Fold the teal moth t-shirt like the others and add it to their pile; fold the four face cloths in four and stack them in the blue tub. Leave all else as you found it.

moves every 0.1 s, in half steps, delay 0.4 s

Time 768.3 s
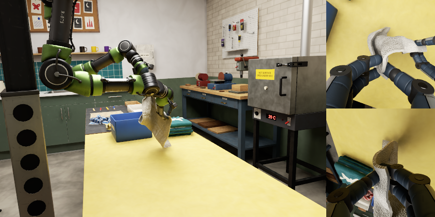C510 R500557533505585553423537448000t500493646i512505647m488504648e408503455 L476531550519598506561493421000t500508646i512494647m488494647e374505561

R497466518481478482500 L462500503506524499500
R496466517481478482500 L460500502504526501500
R497466515481478482500 L460500502504526501500
R496466517480478484500 L462500503507526500500
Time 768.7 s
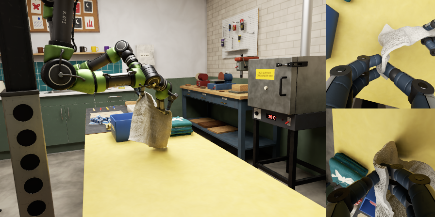C510 R501551536509590543437538433000t500493646i512505647m488504648e411503455 L469531551520598507548496412000t500508646i512494647m488494647e368505561

R496468517481476485500 L462500503507524500500
R495468518480476486500 L463500504507524500500
R492468519480476486500 L462500503504524501500
R491468520479476488500 L463500501504526501500
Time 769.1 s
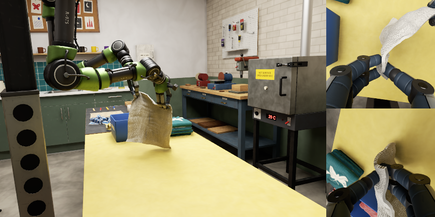C510 R500546539513593534450536421000t500493646i512505647m488504648e414504455 L463531552521598507534499406000t500508646i512494647m488494647e363505561

R490468522478474490500 L463500501506526502500
R490470522478474490500 L463502501506526502500
R490470522478474490500 L464500502507526500500
R488470521480476491500 L466500501507526500500
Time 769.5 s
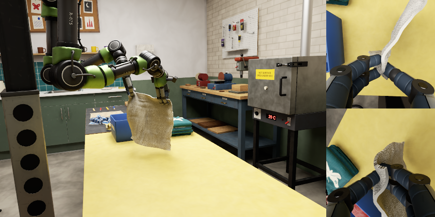C510 R500541541517595526463530412000t500493646i512505647m488504648e418504457 L457531552522597507522502402000t500508646i512494647m488494647e360504560

R489472519481478492500 L467500502506524502500
R490476518483480493500 L470500501504520501500
R491480513486484493500 L477500501504516501500
R493484510489488495500 L481500499503512499500
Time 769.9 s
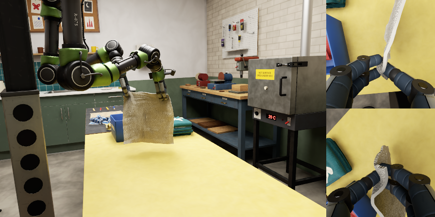C510 R498536545519597516478520404000t500493645i512505647m488503648e423505460 L452532553523597507507506400000t500507646i512494647m488494647e357504560

R495490504495492497500
R496496502498496499500
R498498499
hold
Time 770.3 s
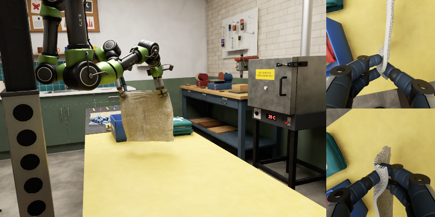C510 R497533548522597508490511401000t500493645i512505647m488503648e427505464 L447532553523597507495509401000t500507646i512494647m488494647e354503560

hold
hold
hold
L497498498
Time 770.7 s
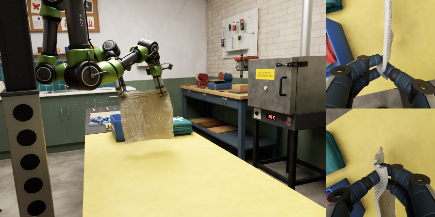C510 R497532548523597507493509401000t500493645i512505647m488503648e428505465 L446532553523597507493509401000t500507646i512494647m488494647e353503560

R499500497
hold
hold
hold
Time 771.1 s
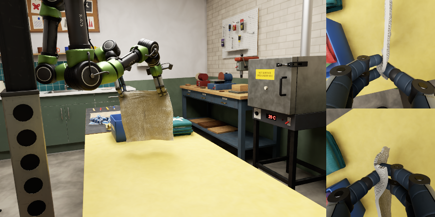C510 R497532548523597508492509401000t500493645i512505647m488503648e428505465 L446532553523597507493509401000t500507646i512494647m488494647e353503560

hold
hold
hold
hold
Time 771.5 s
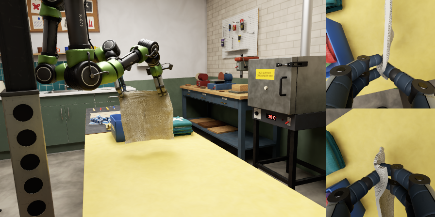C510 R497532548523597508492510401000t500493645i512505647m488503648e428505465 L446532553523597507493509401000t500507646i512494647m488494647e353503560

hold
hold
hold
hold
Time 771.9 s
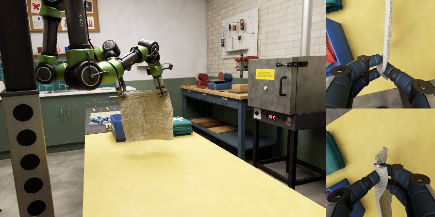C510 R497532548523597508492509401000t500493645i512505647m488503648e428505465 L446532553523597507493509401000t500507646i512494647m488494647e353503560

hold
hold
hold
hold
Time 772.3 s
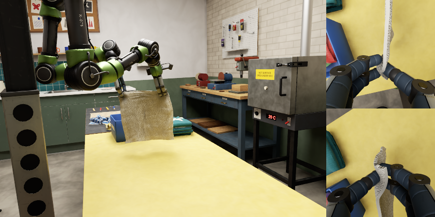C510 R497532548523597508492509401000t500493645i512505647m488503648e428505465 L446532553523597507493509401000t500507646i512494647m488494647e353503560

hold
hold
hold
hold
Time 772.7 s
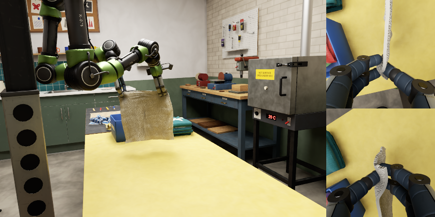C510 R497532548523597508492509401000t500493645i512505647m488503648e428505465 L446532553523597507493509401000t500507646i512494647m488494647e353503560

hold
hold
hold
hold
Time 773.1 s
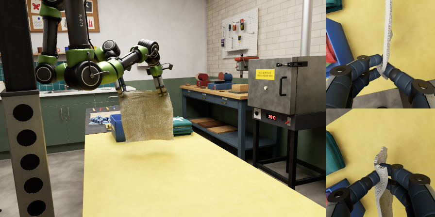C510 R497532548523597508492509401000t500493645i512505647m488503648e428505465 L446532553523597507493509401000t500507646i512494647m488494647e353503560

hold
hold
hold
hold
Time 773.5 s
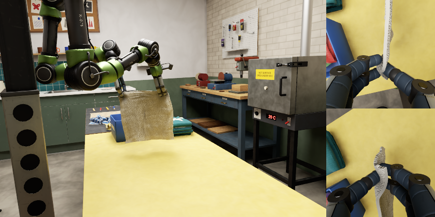C510 R497532548523597508492509401000t500493645i512505647m488503648e428505465 L446532553523597507493509401000t500507646i512494647m488494647e353503560

hold
hold
hold
hold
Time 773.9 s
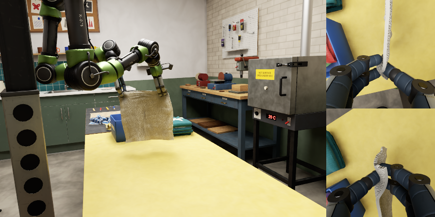C510 R497532548523597508492509401000t500493645i512505647m488503648e428505465 L446532553523597507493509401000t500507646i512494647m488494647e353503560

hold
hold
hold
hold
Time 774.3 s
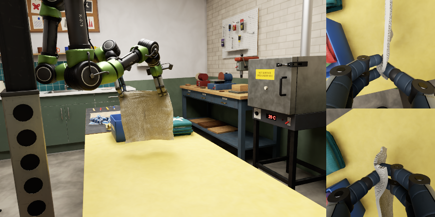C510 R497532548523597508492509401000t500493645i512505647m488503648e428505465 L446532553523597507493509401000t500507646i512494647m488494647e353503560

hold
hold
hold
hold
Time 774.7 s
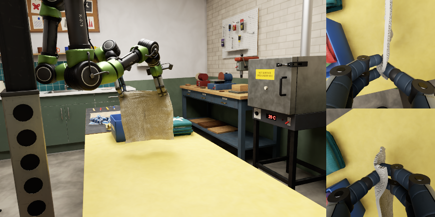C510 R497532548523597508492509401000t500493645i512505647m488503648e428505465 L446532553523597507493509401000t500507646i512494647m488494647e353503560

hold
hold
hold
hold
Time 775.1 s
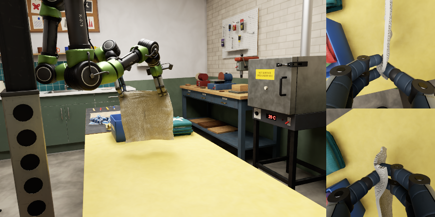C510 R497532548523597508492509401000t500493645i512505647m488503648e428505465 L446532553523597507493509401000t500507646i512494647m488494647e353503560

hold
hold
hold
R498500499 L497502498
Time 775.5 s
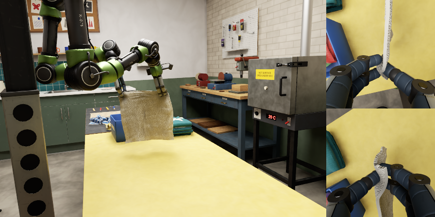C510 R497532548523597508492509401000t500493645i512505647m488503648e428505465 L446532553523597507493509401000t500507646i512494647m488494647e353503560

R500512500 L496512499
R502528497 L493528495
R503542482499500502500 L493542483501502503500
R499550466498500503500 L491550467499502504500
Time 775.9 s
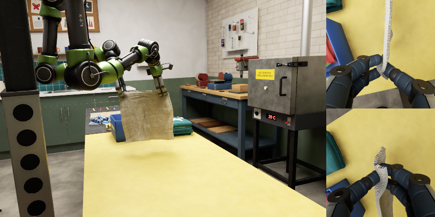C510 R497532548523597508492509401000t500493645i512505647m488503648e428505465 L446532553523597507493509401000t500507646i512494647m488494647e353503560

R498552450498500506500 L490552452498500506500
R498550440497500508500 L489550442497500508500
R498546436500500507500 L488548436500500507500
R498546433501500506500 L489546434500500507500
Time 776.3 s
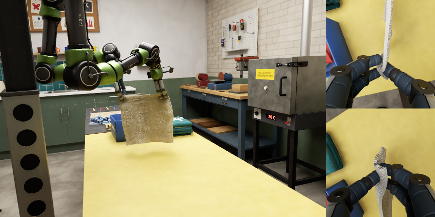C510 R497537547522597507492509401000t500493645i512505647m488503648e427505464 L446537552522597507493509401000t500507646i512494647m488494647e351503560

R496544432504500505500 L491544433501500506500
R495544433 L489544432502500504500
R493542432502500504500 L489544432502500504500
R495542433502498504500 L489544432504500505500
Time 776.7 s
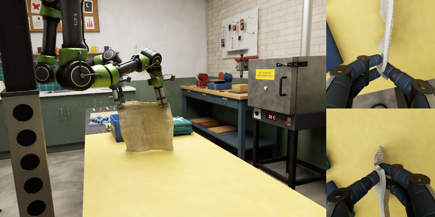C510 R497545537518598506492508401000t500493645i512505647m488504648e423505460 L445546542518598507492508401000t500507646i512494647m488494647e351503563

R495544433504498505500 L491544433
R495546433 L491546433502500504500
R497548434503500502500 L491548435502500504500
R496548436503500502500 L491548435502500504500
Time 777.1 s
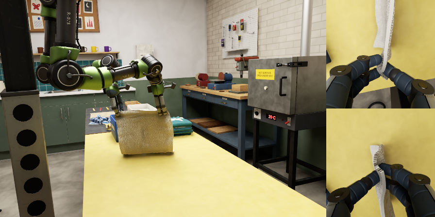C510 R496553526515599508492509401000t500493645i512505647m488504648e415504457 L444553531515598509493510401000t500507646i512494647m488494647e353503566

R496548436503500502500 L490550437502500504500
R496548439502500504500 L490550437502500504500
R496550439502500504500 L492550438502500504500
R496550439502500504500 L492550438502500504500
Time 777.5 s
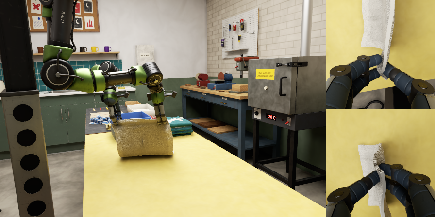C510 R495562514512599511493512401000t500493645i512505647m488504648e408503457 L443562519513599511493512401000t500507646i512494647m488494647e359504568

R496550439 L492550438502500504500
R496550439502500501500 L492552438501500503500
R495552441 L491554440499500504500
R497552442499500502500 L491552443
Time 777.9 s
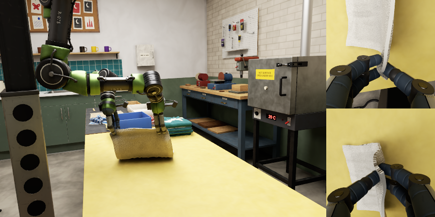C510 R494570505510599512493513401000t500493645i512505647m488504648e405502459 L442570510511599513493513401000t500507646i512494647m488494647e364505567

R498548447 L492548445
R499542453499500502500 L491544453
R499534463 L493536461
R499524473 L493526471499500502500
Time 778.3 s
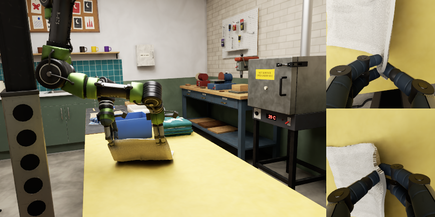C510 R493579495508599513493514401000t500493645i512505647m488504648e404502463 L441579500508599514493514401000t500507646i512494647m488494647e370505563

R500512483 L494514484
hold
hold
R502498501 L496500499
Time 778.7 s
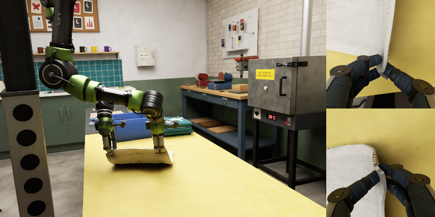C510 R493586487507599513492514401000t500493645i512505647m488504648e406503466 L440586492508599513493514401000t500507646i512494647m488494647e376505559

hold
hold
R504494508498500499500 L499496509497500501500
R505490518496500499500 L499494519
R506486531 L500490532494502501500
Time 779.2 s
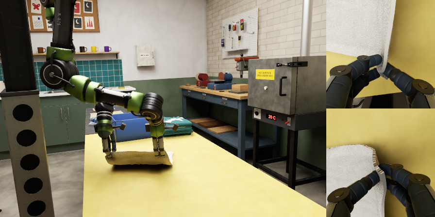C510 R492587486507599513493514401000t500493645i512505647m488504648e407503467 L440587491507599513493514401000t500507646i512494647m488494647e377505558

R506484541493502500500 L502486540493502500500
R507482546493502500500 L501484547492502502500
R509480547491502499500 L502484550492502502500
R509480547493502500500 L502484550492502502500
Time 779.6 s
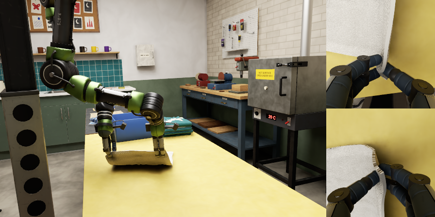C510 R493587487507599512493513401000t500493645i512505647m488504648e407503467 L440587492507599512493513401000t500507646i512494647m488494647e376505558

R507482549493502500500 L502486550493502500500
R509484550493500500500 L504488551490500500500
R509488550490500500500 L504492551490500500500
R508494552488500499500 L504498551489500502500
